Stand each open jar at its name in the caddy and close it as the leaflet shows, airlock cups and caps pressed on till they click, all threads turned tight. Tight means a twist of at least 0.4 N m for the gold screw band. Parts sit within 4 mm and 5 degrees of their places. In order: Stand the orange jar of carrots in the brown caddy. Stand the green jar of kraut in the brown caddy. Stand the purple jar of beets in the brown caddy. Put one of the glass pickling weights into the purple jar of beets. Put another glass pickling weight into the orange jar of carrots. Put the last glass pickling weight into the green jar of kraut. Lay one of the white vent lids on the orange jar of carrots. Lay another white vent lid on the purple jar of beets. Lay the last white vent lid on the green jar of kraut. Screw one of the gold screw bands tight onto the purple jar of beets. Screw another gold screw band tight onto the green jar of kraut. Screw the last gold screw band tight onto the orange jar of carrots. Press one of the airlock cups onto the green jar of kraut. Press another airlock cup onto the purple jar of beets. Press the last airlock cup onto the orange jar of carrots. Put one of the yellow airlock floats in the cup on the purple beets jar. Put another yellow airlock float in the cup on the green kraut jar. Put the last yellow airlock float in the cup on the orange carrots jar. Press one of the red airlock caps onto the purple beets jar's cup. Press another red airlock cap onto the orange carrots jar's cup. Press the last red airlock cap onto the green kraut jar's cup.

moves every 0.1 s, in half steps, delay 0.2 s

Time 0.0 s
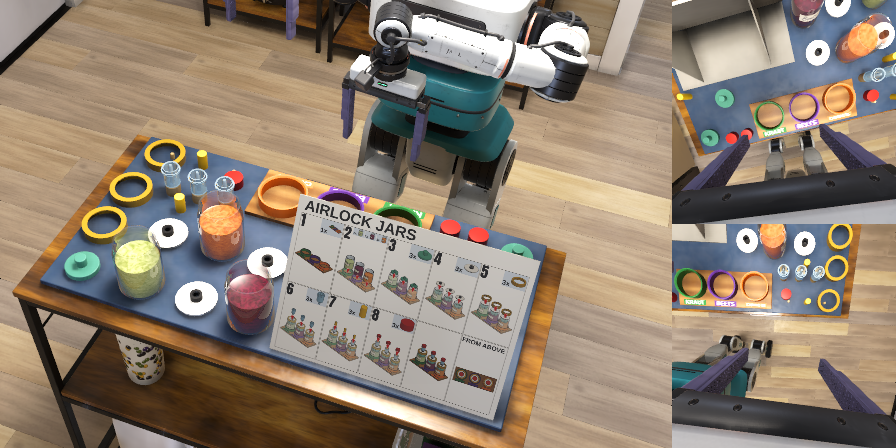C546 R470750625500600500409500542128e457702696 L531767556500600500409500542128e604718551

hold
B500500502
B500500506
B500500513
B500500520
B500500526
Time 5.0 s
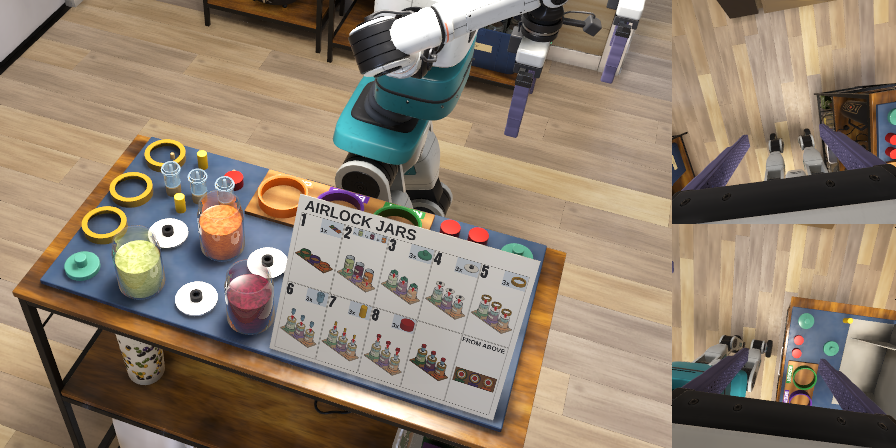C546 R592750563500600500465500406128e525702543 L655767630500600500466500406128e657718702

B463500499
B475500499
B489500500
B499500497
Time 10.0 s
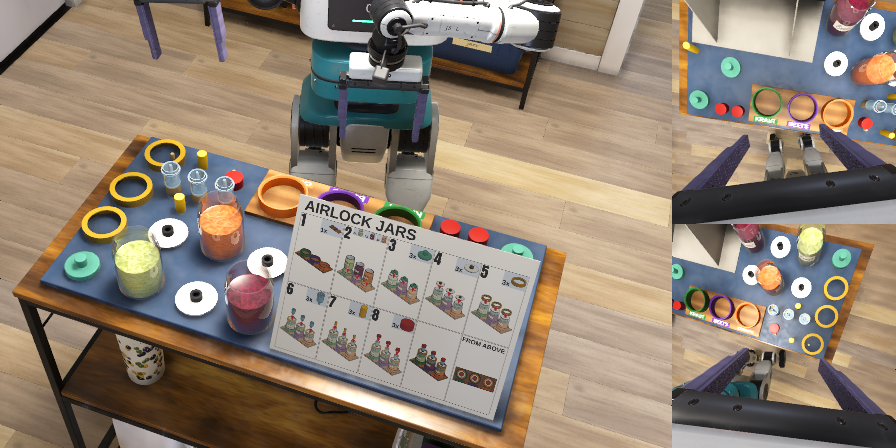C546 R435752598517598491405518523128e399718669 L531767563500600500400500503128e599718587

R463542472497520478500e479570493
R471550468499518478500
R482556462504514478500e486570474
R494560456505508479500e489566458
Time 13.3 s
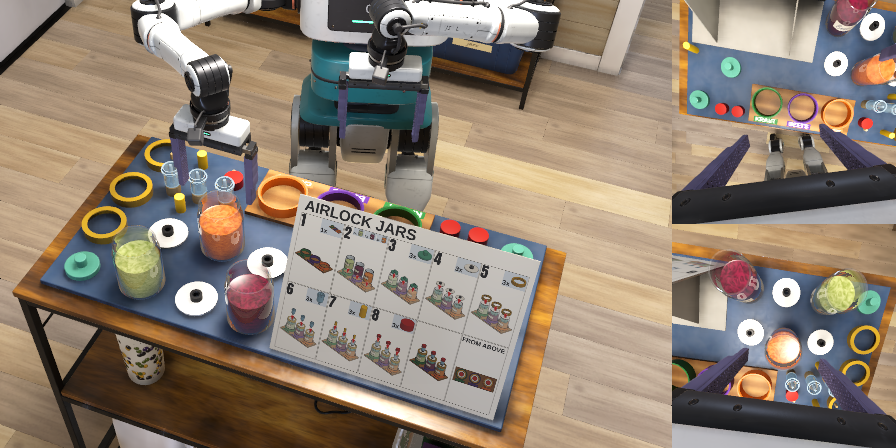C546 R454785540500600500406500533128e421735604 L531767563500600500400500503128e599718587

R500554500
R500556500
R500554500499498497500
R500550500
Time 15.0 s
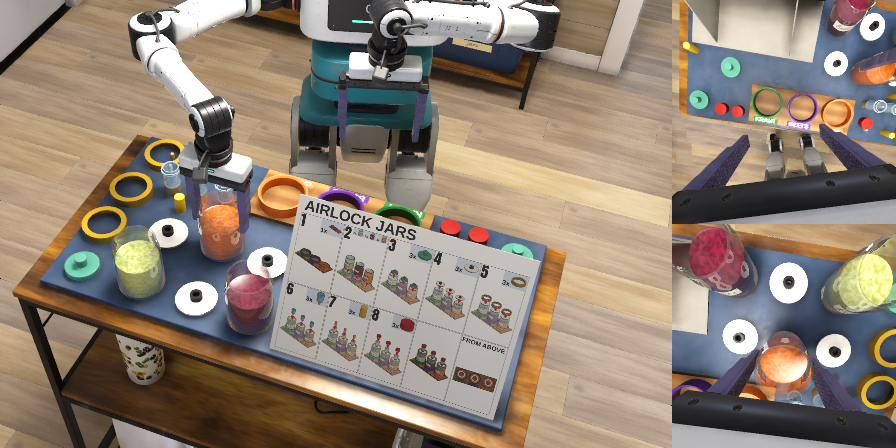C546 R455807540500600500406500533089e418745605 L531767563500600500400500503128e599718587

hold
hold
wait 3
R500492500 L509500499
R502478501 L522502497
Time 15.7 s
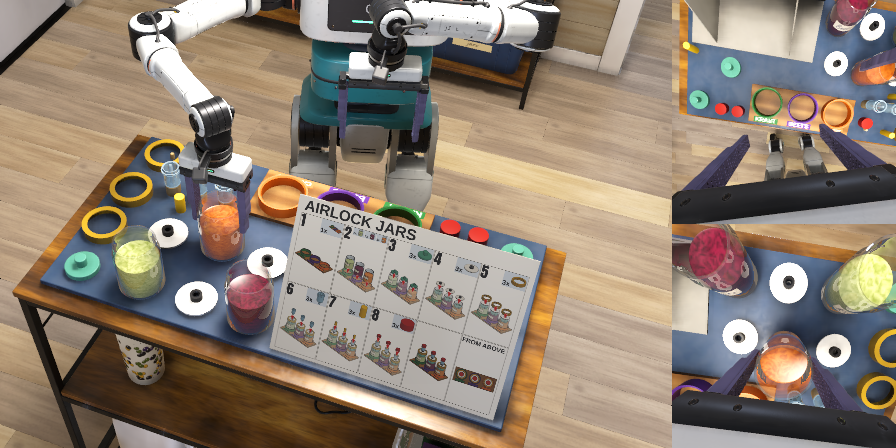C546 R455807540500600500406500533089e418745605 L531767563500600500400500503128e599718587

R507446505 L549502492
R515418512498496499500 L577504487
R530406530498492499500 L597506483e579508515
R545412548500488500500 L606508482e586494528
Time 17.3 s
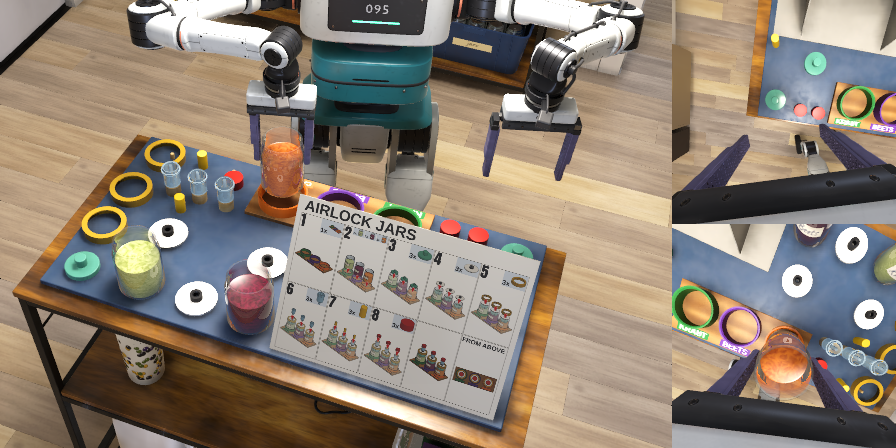C546 R484791570500600500400500507089e418737606 L601779550499600500400499503128e647731607

hold
hold
hold
hold
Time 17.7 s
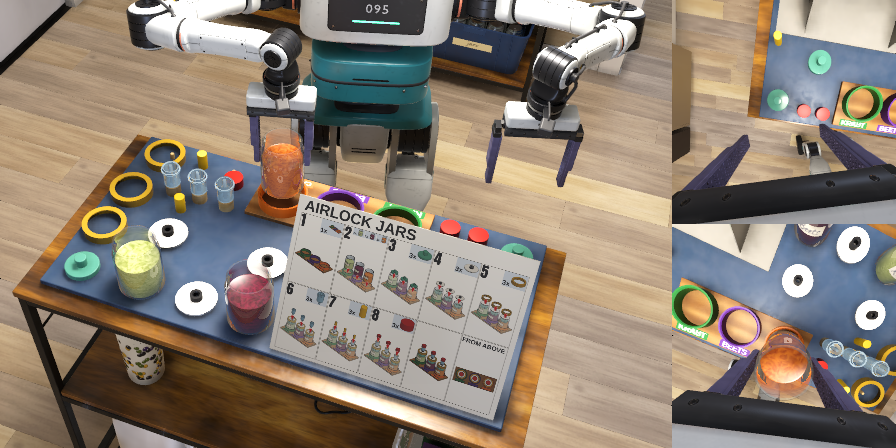C546 R484792570500600500400500507089e418737606 L602782550500600500400500503128e648731608

R500502500
R499510502
R499520502
R500522500
R502522501
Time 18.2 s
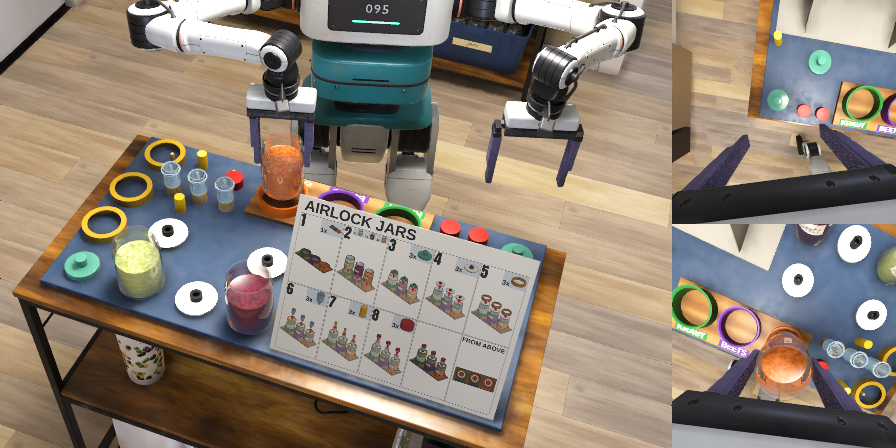C546 R484794571500600500400500507089e418739606 L602782550500600500400500503128e648731608

R502522501
R500524500
R499524502
R499514502
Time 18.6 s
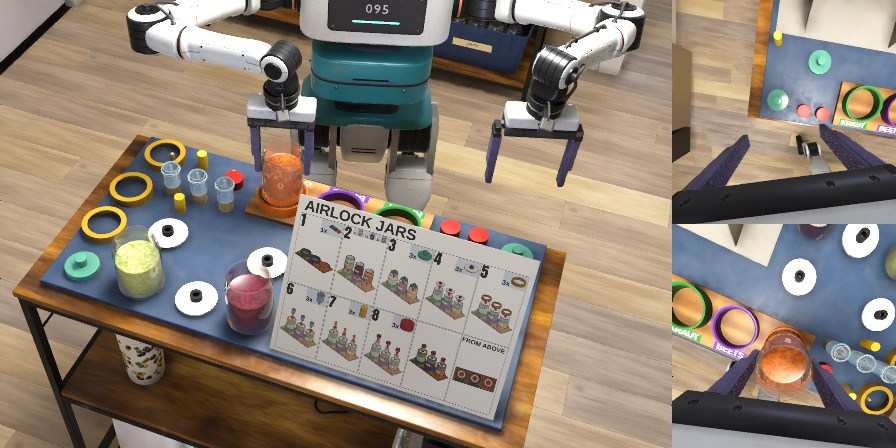C546 R484799570500600500400500507089e418741606 L602782550500600500400500503128e648731608

R500504500
hold
hold
hold
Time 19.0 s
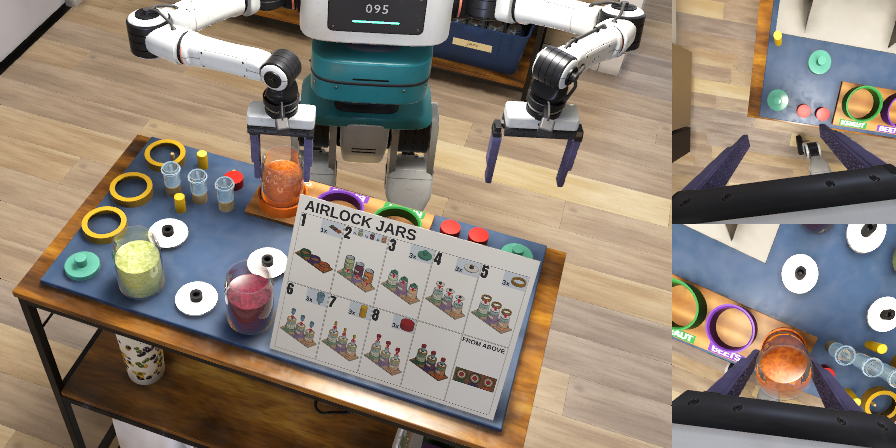C546 R484803570500600500400500507089e418743606 L602782550500600500400500503128e648731608

R502502501499500502510
hold
R500502500500500500500
hold
R500502500
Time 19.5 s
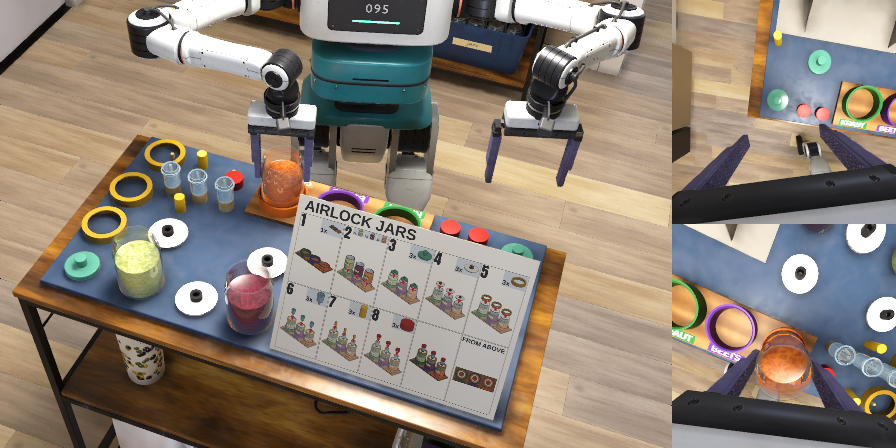C546 R484803571500600500400500507089e418743606 L602782550500600500400500503128e648731608

hold
R500496500
R500490500
R500472500
R499450502
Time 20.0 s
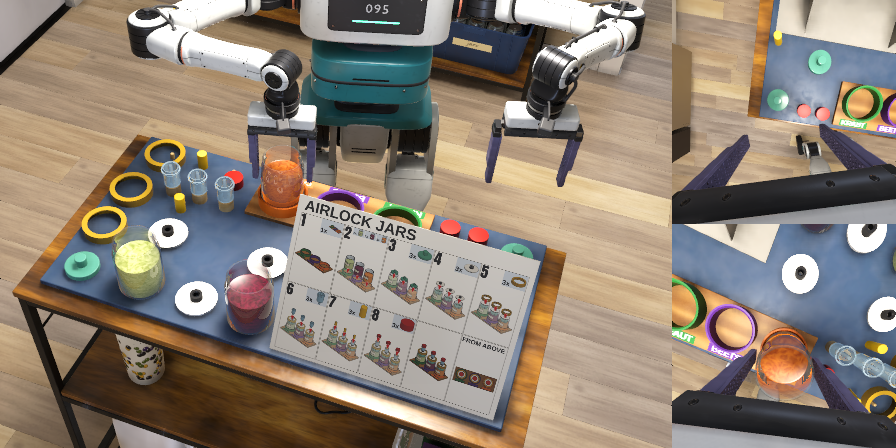C546 R484803570500600500400500507099e418742606 L602782550500600500400500503128e648731608

R500436500
R500432500
R487432489500502500506e503466503
R464440470497504501500e497470509
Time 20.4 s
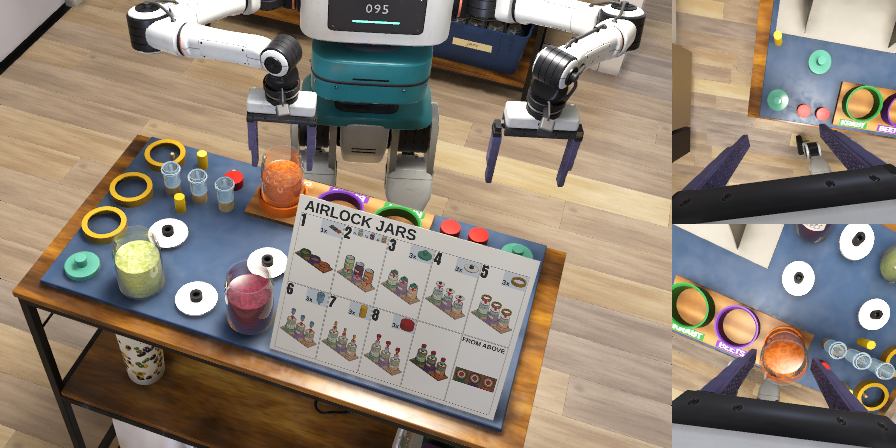C546 R484792571500600500400500507099e419737606 L602782550500600500400500503128e648731608

R443454452495506502500e488484515
R428470441493508502500e486492516
R421482434493510502500
R418488431492510504500
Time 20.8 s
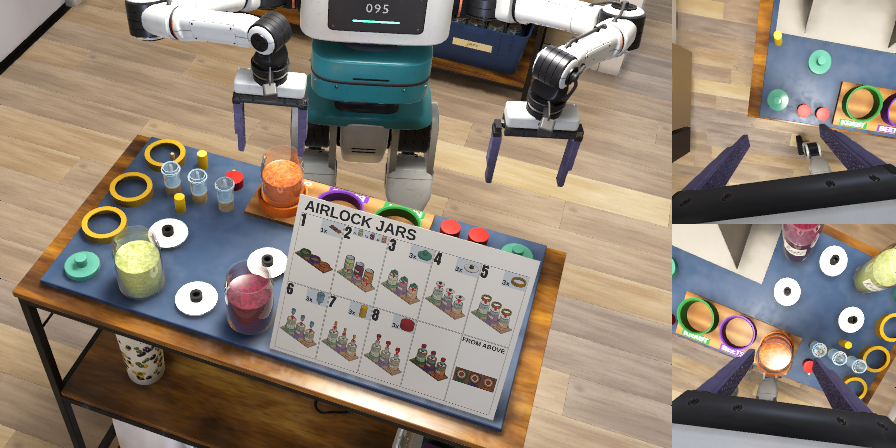C546 R475780563500600497401500511105e417733609 L602782550500600500400500503128e648731608

R418494431492510504500
R418498431492508504500
R418502431490508503500
R418506431490510503500
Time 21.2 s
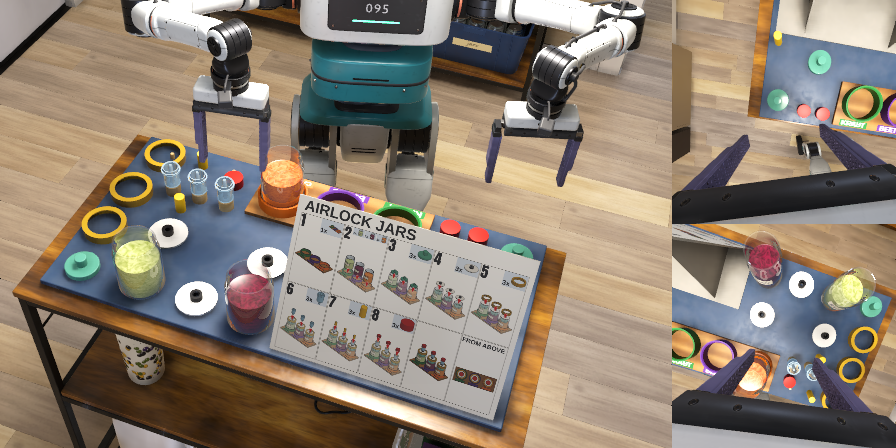C546 R457777548498600493402499518105e415733610 L602782550500600500400500503128e648731608

R418510431490510503500
R421512430490510503500
R420516432492508504500
R420518432490508503500
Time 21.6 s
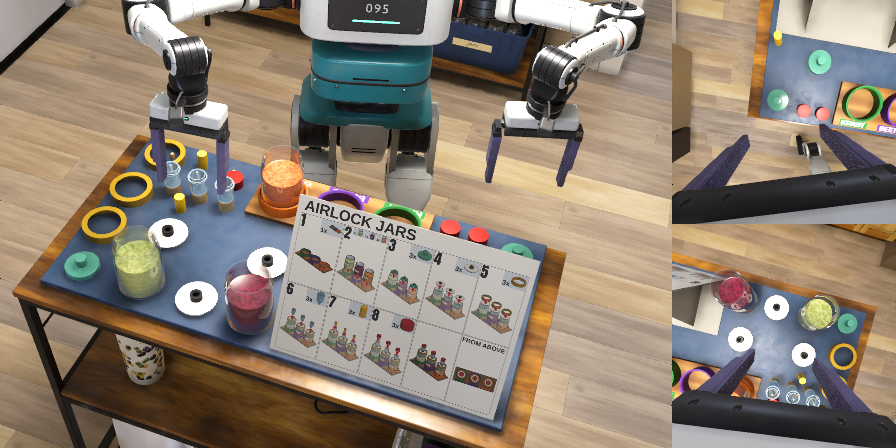C546 R441778534497599488403500524105e416734609 L602782550500600500400500503128e648731608

R426524434490508503500
R434530441492508504500
R452532456492506504500
R473530475
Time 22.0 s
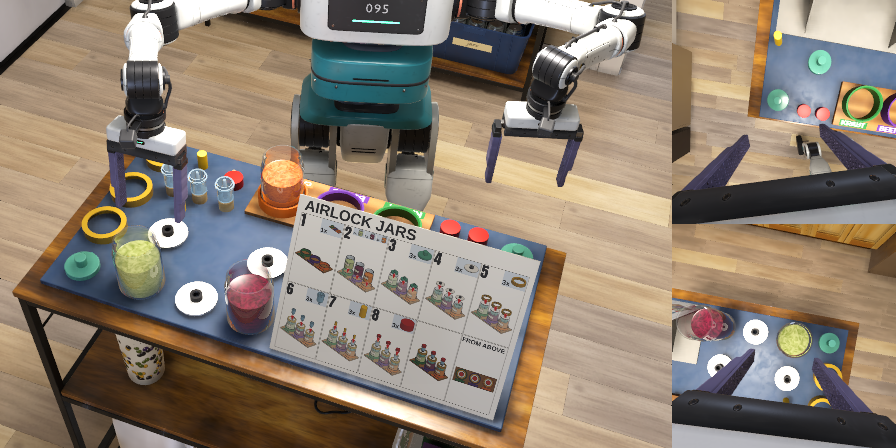C546 R422783518495598483405500531105e424735602 L602782550500600500400500503128e648731608

R489524490
R498514495
R501506498
hold
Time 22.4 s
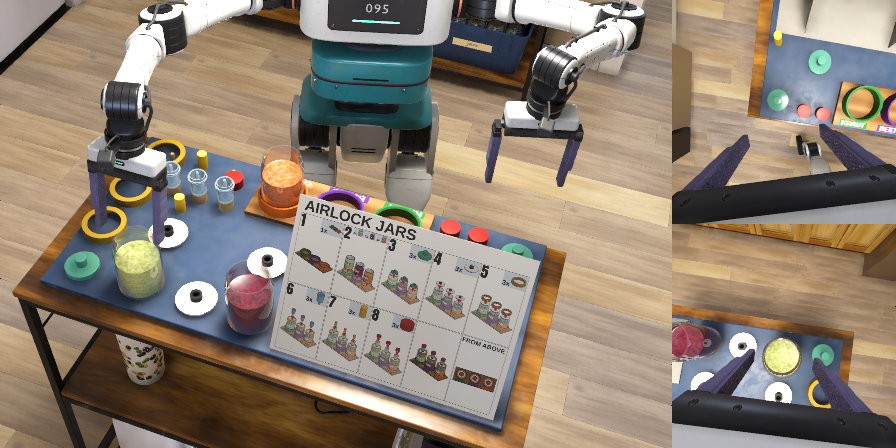C546 R417788514493598481406500533105e425737600 L602782550500600500400500503128e648731608

hold
hold
R503506499
R503514499
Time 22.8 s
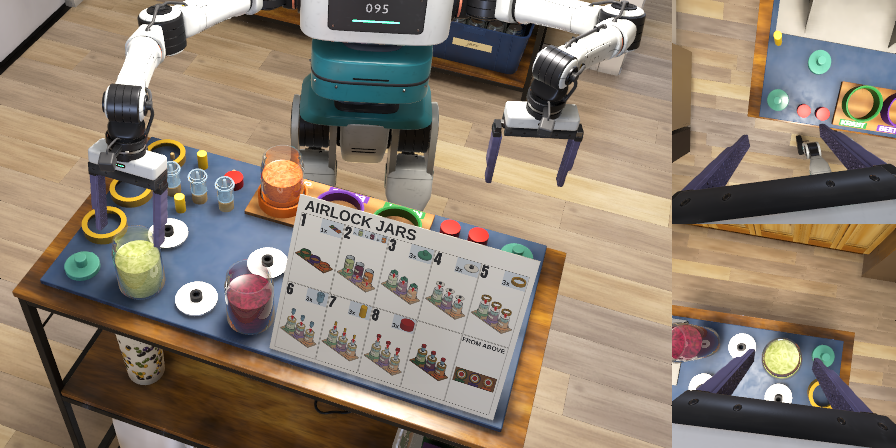C546 R417789514493598480406500533105e425737601 L602782550500600500400500503128e648731608

R502532501
R502550501501502498500
R502558501
R502556501
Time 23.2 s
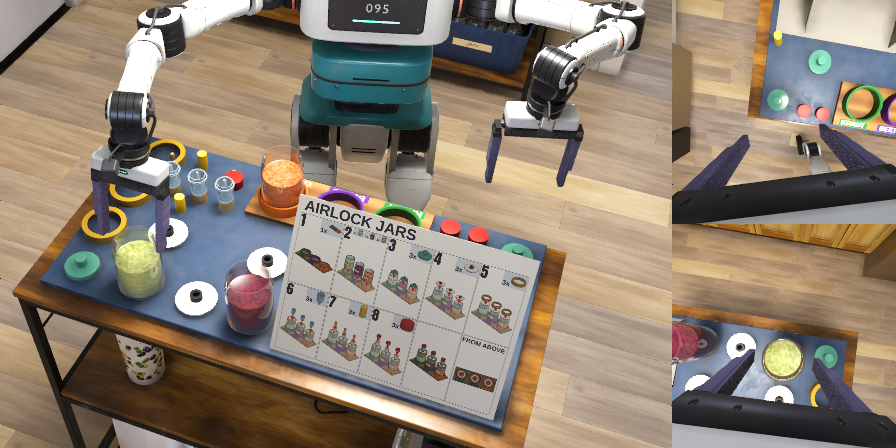C546 R417796514493598480406500533105e423741601 L602782550500600500400500503128e648731608

R500544500
R500530500
R500516500
R500506500
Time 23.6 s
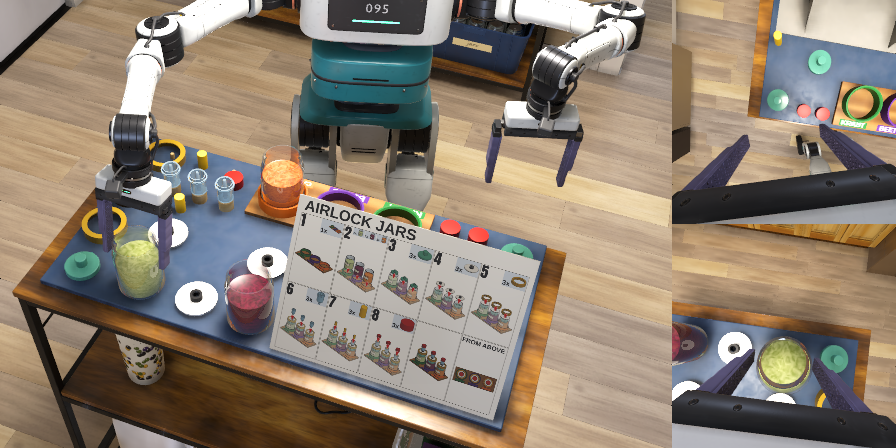C546 R417805514494598481406500534105e422745602 L602782550500600500400500503128e648731608

hold
hold
R500500500500500500471
hold
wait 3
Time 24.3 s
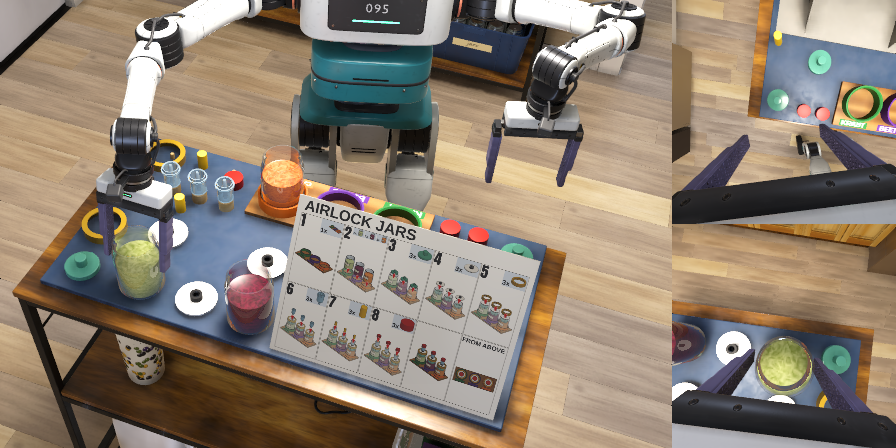C546 R418807514494598480406501534105e422746602 L602782550500600500400500503128e648731608

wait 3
R500492500
R502482501
R518460504
R539442510
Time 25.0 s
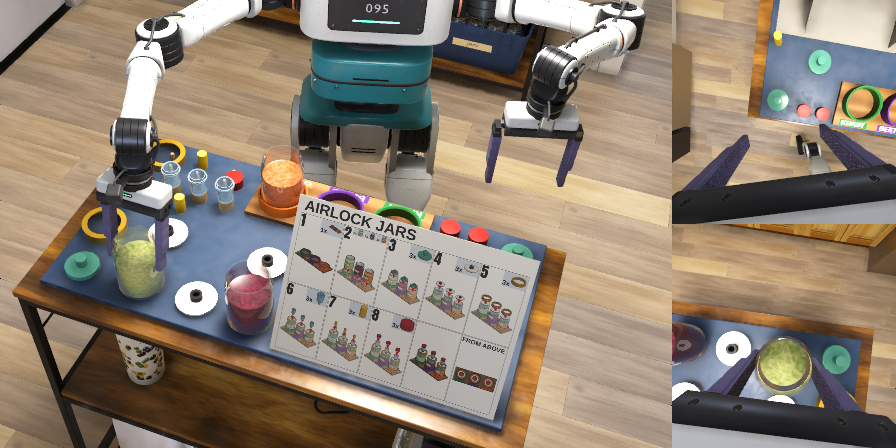C546 R417807514493598481406500534090e422745602 L602782550500600500400500503128e648731608

R565440519
R585452524
R597464526
R599470526e505482498
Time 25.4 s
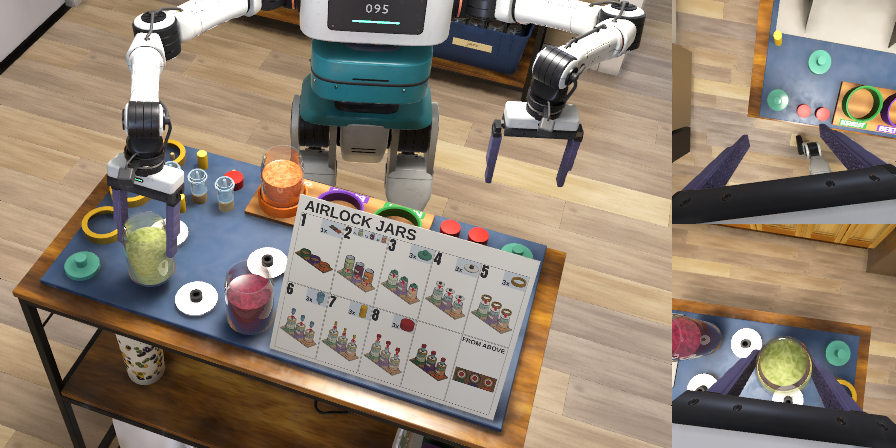C546 R428796517493598480406500534090e421741603 L602782550500600500400500503128e648731608

R601474527e510480495
R601476527
R601480527
R601482527
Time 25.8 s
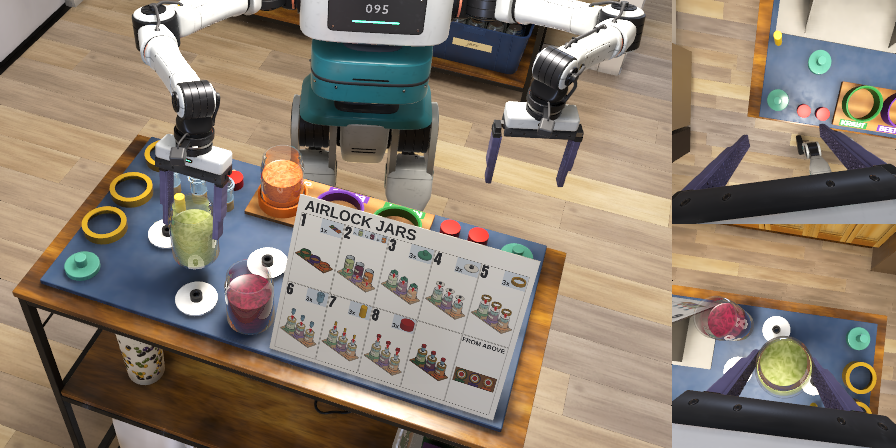C546 R450791523493598480406500534090e423737602 L602782550500600500400500503128e648731608

R600484529
R600484529
R601486527
R601488527
